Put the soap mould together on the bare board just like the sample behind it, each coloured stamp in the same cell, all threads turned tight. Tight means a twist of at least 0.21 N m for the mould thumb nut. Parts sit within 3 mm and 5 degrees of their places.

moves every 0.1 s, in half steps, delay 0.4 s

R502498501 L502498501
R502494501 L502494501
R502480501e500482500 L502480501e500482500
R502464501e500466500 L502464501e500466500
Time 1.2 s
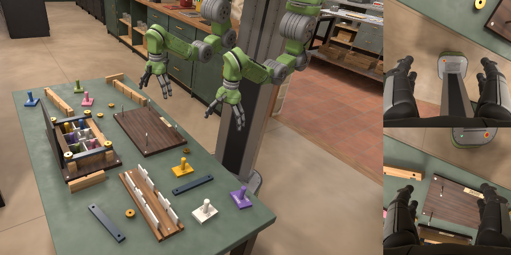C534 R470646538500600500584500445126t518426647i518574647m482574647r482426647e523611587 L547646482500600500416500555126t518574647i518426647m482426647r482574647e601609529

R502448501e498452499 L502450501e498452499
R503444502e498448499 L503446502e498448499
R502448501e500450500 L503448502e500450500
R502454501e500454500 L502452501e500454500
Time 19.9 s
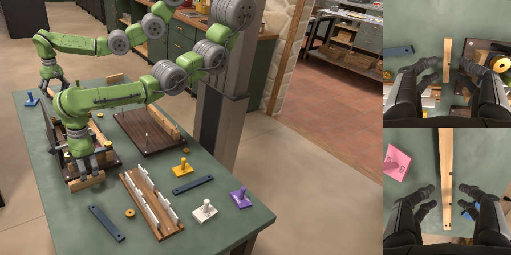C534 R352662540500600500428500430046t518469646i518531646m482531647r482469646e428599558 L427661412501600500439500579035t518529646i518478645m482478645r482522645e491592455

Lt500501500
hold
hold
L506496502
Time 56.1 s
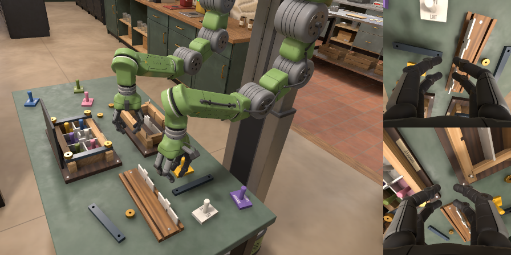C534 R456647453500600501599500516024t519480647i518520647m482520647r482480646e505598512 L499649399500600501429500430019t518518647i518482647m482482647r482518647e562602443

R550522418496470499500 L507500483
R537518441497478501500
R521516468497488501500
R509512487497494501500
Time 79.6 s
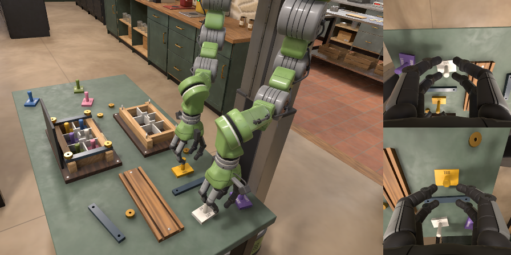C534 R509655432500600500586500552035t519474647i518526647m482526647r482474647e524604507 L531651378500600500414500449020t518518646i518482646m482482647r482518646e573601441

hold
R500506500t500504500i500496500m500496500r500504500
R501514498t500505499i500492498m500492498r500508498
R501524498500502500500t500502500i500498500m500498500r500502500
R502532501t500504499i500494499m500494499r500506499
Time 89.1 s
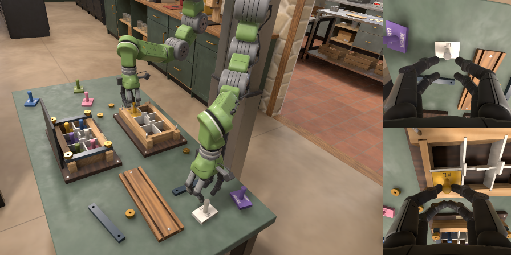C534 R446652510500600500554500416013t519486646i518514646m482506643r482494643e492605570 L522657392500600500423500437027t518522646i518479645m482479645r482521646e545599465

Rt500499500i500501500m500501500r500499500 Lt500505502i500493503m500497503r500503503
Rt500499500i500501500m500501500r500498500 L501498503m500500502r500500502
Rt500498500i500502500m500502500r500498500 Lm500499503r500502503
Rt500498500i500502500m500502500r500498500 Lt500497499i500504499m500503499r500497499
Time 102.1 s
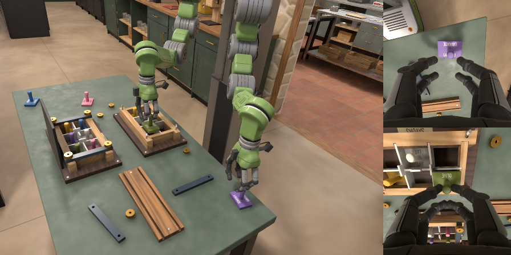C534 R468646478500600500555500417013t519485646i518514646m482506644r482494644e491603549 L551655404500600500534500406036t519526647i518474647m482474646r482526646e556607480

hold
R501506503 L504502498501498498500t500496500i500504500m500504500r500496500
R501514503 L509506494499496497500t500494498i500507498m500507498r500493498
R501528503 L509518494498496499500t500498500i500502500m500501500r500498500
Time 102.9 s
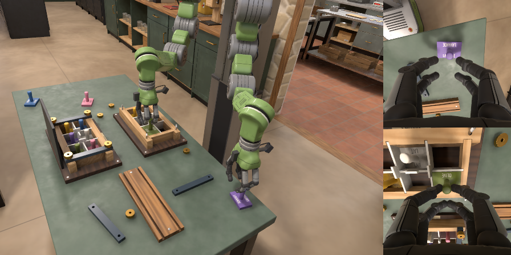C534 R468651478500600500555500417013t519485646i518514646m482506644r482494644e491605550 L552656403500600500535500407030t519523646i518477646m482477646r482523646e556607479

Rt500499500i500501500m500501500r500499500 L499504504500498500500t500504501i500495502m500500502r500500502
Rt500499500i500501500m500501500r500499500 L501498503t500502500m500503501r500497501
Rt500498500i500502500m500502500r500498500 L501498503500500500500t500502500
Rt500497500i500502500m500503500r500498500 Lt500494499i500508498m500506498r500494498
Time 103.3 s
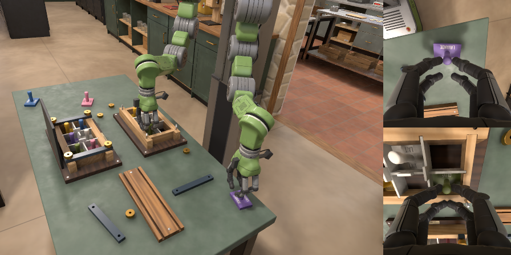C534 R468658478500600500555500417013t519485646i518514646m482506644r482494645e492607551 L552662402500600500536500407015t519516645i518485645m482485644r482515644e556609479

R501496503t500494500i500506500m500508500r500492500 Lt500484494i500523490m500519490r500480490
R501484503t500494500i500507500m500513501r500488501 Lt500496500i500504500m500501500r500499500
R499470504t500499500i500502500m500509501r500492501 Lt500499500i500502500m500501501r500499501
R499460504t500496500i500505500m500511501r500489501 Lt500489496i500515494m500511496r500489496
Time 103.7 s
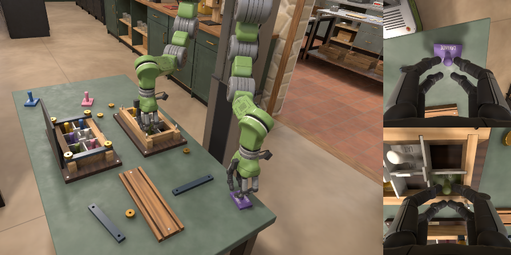C534 R468658478500600500556500417016t519484646i518516646m482507645r482492645e492607551 L552662403500600500537500407023t519519646i518480647m482485647r482515647e556610479

R494454508500502500500t500496500i500504500m500508501r500492501 Lt500480490i500528485m500525486r500475486
R479458520500504500500r500493501 L501492503i500527486m500522487r500478487
R460464536500506500500 L499484502t500483492i500524488m500519489r500481489
R435472555500510500500 L492476504t500485493i500522490m500517491r500483491
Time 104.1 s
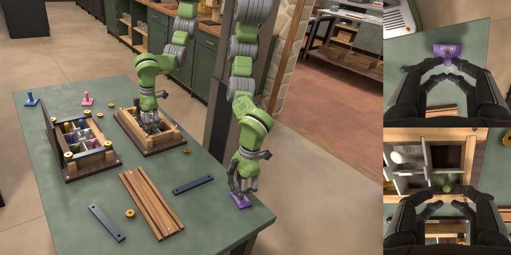C534 R468655478500600500556500417028t519478646i518522646m482518645r482483645e492607550 L552662403500600500537500407015t519516646i518485646m482491645r482509645e556610479

R415476571500512500500 L480470508t500486494i500521491m500516492r500484492
R400484585500514500500 L457464514500498500500i500520492m500515493r500485493
R394490590502516501500 L433462521500496500500t500487495r500486493
R390496593502518501500e471490529 L408460530500496500500i500519492m500514493
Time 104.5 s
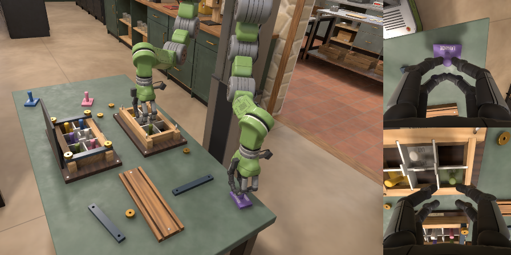C534 R464647481500600500554500416035t519474646i518525646m482525646r482475646e490604552 L552661402500600500537500407011t519514645i518487645m482495643r482505643e556609479

R390500593502518501500e471488526 L388456538500494500500t500488495i500518492m500513493r500487493e474496507
R389506594502518501500 L377456548502494501500t500488495i500516493m500511494r500488494
R392512594502516501500 L377456555502494501500t500489496i500515494m500510495r500490495
R390514593502516501500 L379454563502494501500t500490496i500514494m500509496r500491496
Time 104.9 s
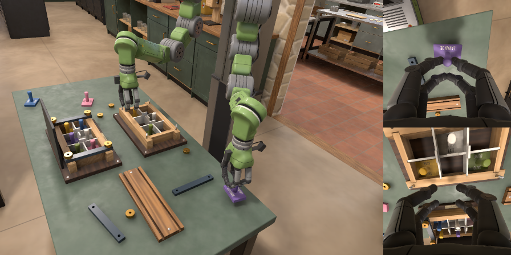C534 R445644497500600499546499411036t519474646i518526646m482525646r482475647e486603559 L544655405501600500538500407011t519514646i518487646m482495644r482505644e554608480

R390518593502516501500 L381456570502494501500i500513495
R390520593502518501500 L386458578501494503500t500491496m500508496r500492496
R391520591501518503500 L391460584501494503500i500512495
R395520589501516503500 L399466591502494501500t500491497m500507497r500493497
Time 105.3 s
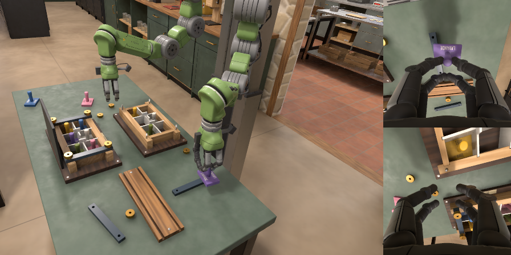C534 R422645515500600499534499406036t519474646i518526646m482525646r482475647e479602564 L521646413501600500542499409012t519514646i518487646m482494644r482505644e549606481

R401520583501514503500 L404470597502494501500i500511496
R417520570501512503500 L410476603502494501500
R438518553501510503500 L417482606502494501500t500492497
R465516532501506503500 L424490610502494501500i500510496m500506498r500494498
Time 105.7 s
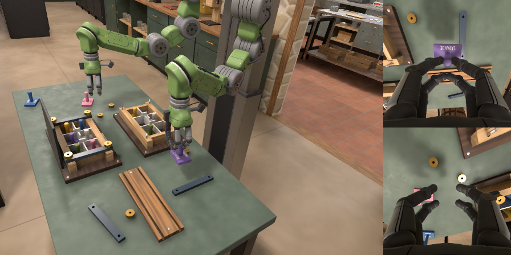C534 R400649534501600500523499403036t519474646i518526646m482525646r482475647e468601567 L497638428501600499546499411012t519515646i518487646m482494644r482506644e543602484

R484512513501504503500 L430496617t500493497m500505498r500495498
R496508502 L439504620503494502500i500509496
L445510622503494502500t500494498i500508497m500504498r500496498
L453516618502494501500
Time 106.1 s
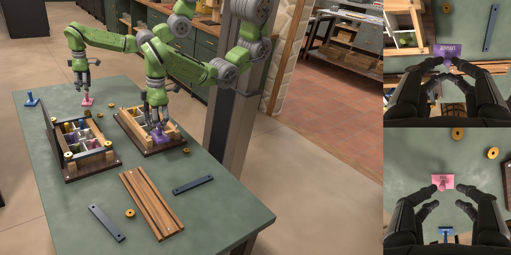C534 R383653548501600500514500401036t519474646i518526646m482525646r482475647e456599570 L478633449501600499549499413012t519514646i518486646m482494644r482506644e538598489

R503498499 L460518610502496501500
L472520589502496501500
L483522565r500497498
L493522536502498501500
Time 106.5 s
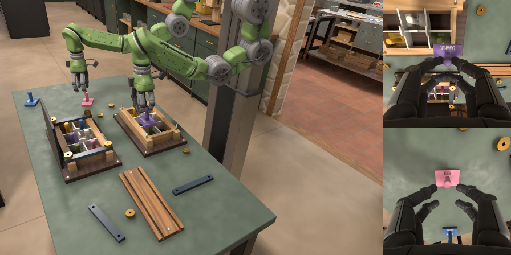C534 R380655550500600500512500401036t519474646i518526646m482525646r482475647e454599571 L464634473501600499553499415013t519515646i518486646m482494645r482506645e533598494

L499520516
L502516504
R503498499 L503514499
L503508499t500493497i500509497r500495498
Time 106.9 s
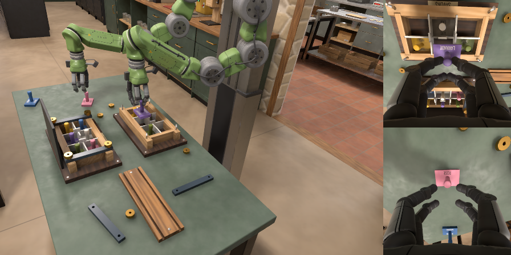C534 R380655550500600500512500401036t519474646i518526646m482525646r482475647e455599571 L457638492501600499555499417013t519515647i518486646m482494644r482506645e529602499

L503504499
hold
L503500499i500510496m500505498
Lr500494498e514460500
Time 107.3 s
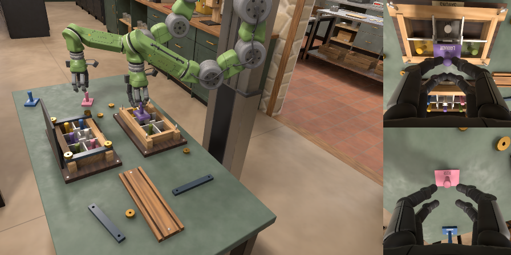C534 R380655550500600500512500401036t519474646i518526646m482525646r482475647e455599571 L457642494501600500555499417013t519515647i518486646m482494644r482507644e529605499

Le514460500
Le514460500
hold
R504498498 L504500498
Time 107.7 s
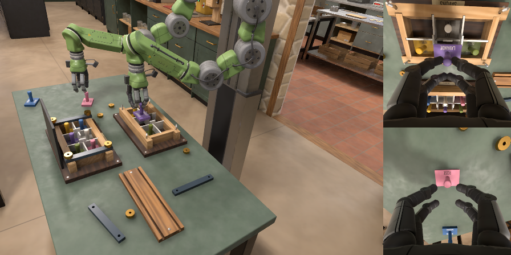C534 R380656550500600500512500401036t519474646i518526646m482525646r482475647e455599571 L457642494501600500555499417013t519514646i518486646m482494644r482507644e529606499

R505496496 L505500496
Le517458499
hold
Le514460500
Le514460500
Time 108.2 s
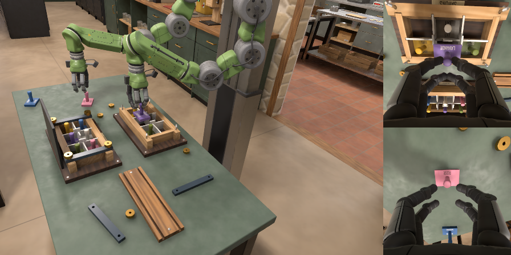C534 R380656550500600500512500401036t519474646i518526646m482525646r482475647e455599571 L457643494501600500555499417012t519514646i518486646m482494644r482506644e529606499

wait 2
L505500503
L507504507501500503500
L506512506
L503520502e503510499
L503524499e504506501
L503524499
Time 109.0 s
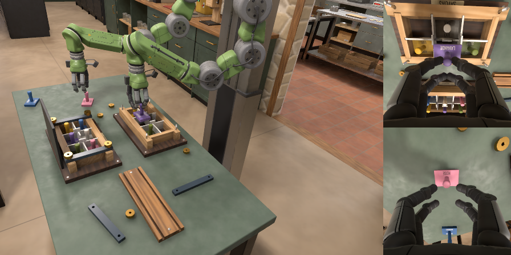C534 R380655550500600500512500401036t519474646i518526646m482525646r482475647e455599570 L457643494501600500555499417012t519514646i518486646m482494644r482506644e529606499

L503520499
L503512499
hold
L503500499
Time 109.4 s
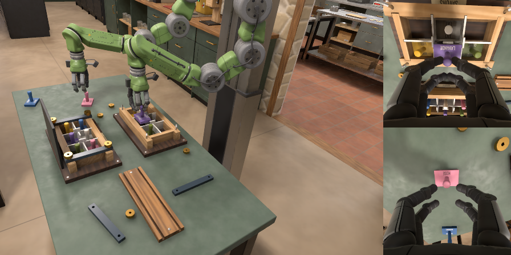C534 R380655550500600500512500401036t519474646i518526646m482525646r482475647e455599571 L458646494500600500555500417012t519514646i518486646m482494644r482506644e531608500

hold
hold
R503504502t500502500i500498500m500498500r500503500 L503504499
R503512502i500496499m500497499r500504499 L503514499
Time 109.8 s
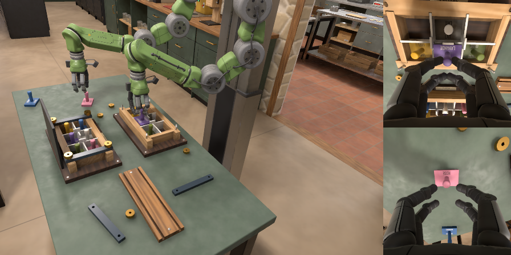C534 R380655550500600500512500401036t519474646i518526646m482525646r482475647e455599570 L458650494500600500555500417012t519514646i518486646m482494644r482506644e531610500

R503524502t500510497i500485496m500486496r500515495 L503526499
R502530501t500503500i500498500m500498500r500502500 L503536499
R503528499t500507498i500492498m500491498r500509498 L504532501
R503518499t500498502i500503503m500503503r500496503 L503522499t500495498i500507498m500503499r500497499
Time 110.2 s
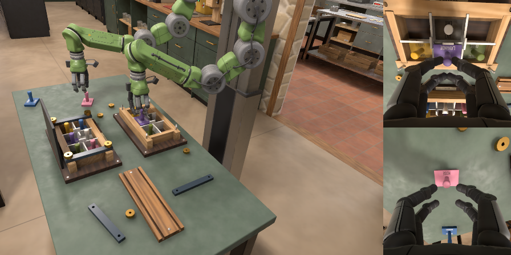C534 R380656550500600500512500401035t519474646i518525646m482525646r482475647e455599571 L458650494500600500555500417012t519514646i518486646m482494644r482506644e531610500

R503508499t500504502i500499502m500499502r500502502 Lt500498499i500502499m500501499r500499499
Rt500501502i500499502m500499502r500501502 L503502499t500501500i500499500m500499500r500501500
Rt500504500i500496500m500496500r500504500 Lt500501500i500499500m500499500r500501500
Rt500505500i500495500m500495500r500504500 Lt500502500i500498500m500498500r500502500
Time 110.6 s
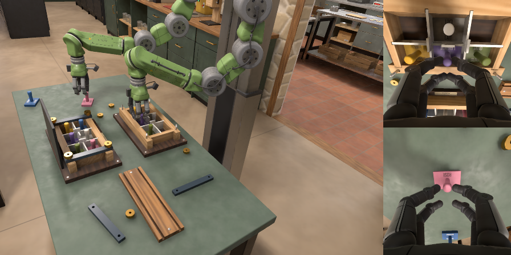C534 R380661550500600500512500401022t519480645i518518645m482518645r482482645e455600571 L458657494500600500555500417012t519514646i518486646m482494644r482506644e532613500

Rt500509497i500489496m500490496r500510496 Lt500503500i500498500m500497500r500503500
R503498499500498500500t500515494i500480491m500482492r500519491 L503498499t500506500i500494500m500492501r500508501
Ri500480490m500483491r500518491 L503486499t500506500i500493500m500488501r500512501
Ri500481492m500490496r500511496 L503472499i500495500m500488501r500512501
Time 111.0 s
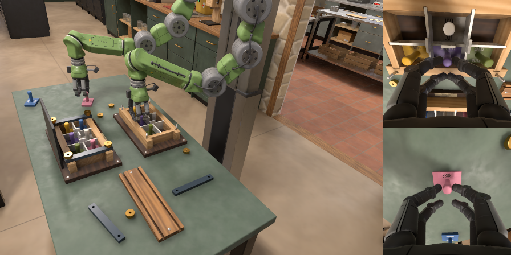C534 R380663550500600500512500401018t519483647i518517647m482516647r482485647e455601571 L458658494500600500555500417015t519516646i518484646m482493645r482507645e533613500

Rt500512495i500483493m500492497r500508497 L504460498m500492501r500508501
R504496501t500511496i500484494m500493498 L506454494500496500500m500495501r500505501
R504488501i500485494m500493497r500506497 L512456482500486500500
R506478499t500510497i500486495m500494498r500505498e498500499 L520462463500474500500e506474492
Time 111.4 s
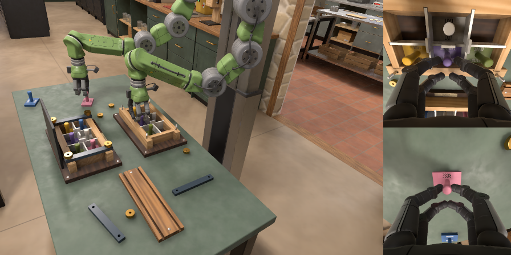C534 R380663550500600500513500401012t519486646i518514646m482506643r482495643e455601571 L458657494500600500555500417025t519521646i518480646m482486645r482514645e533613500

R511468495500492500500t500509496i500487495m500495498 L530468436500458500500
R522460488500482500500t500508497i500488496m500496499r500503499 L540474414501444498500
R544454477500460500500t500507497i500489496m500498499r500502499 L551484395501430498500
R566448462500438500500t500506498i500491497m500499500r500501500 L556492383500420500500
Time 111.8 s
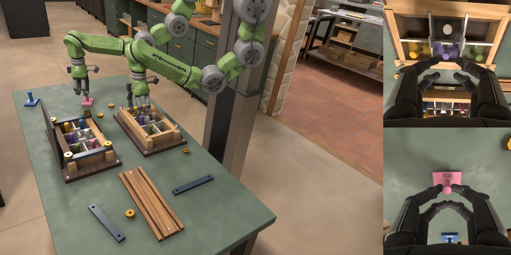C534 R380662550500600500513500401012t519486647i518514646m482507644r482495643e455601571 L458649493499600500559500419029t519523646i518478646m482478646r482522646e532610499

R591446450500416500500m500500499r500501500 L558502377498418499500
R605444443500400500500t499505498i500492497m500501500r500499500 L558512377498418499500
R615444439501392498500 L558524377498416499500
R616446438501390498500i500493498 L556534379498416499500
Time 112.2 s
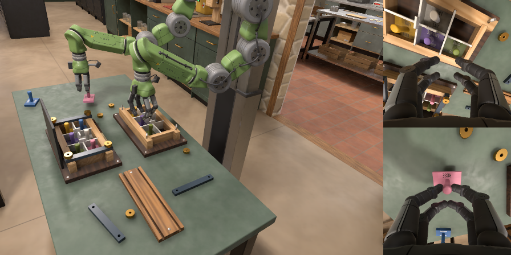C534 R384655548500600500527500404013t519486647i518515647m482507644r482494644e458601570 L465643477499600501584501446029t519523646i518477646m482477646r482523646e536607496

R614450437501390498500i500492497 L557542379498418499500
R614454437501390498500t500506498i500491497m500498500r500502500 L553544384498420499500
R614460437502390497500t501507497i500490496r500502499 L546542398498430499500
R616466438502388497500m500498499e550456507 L539536416497442501500
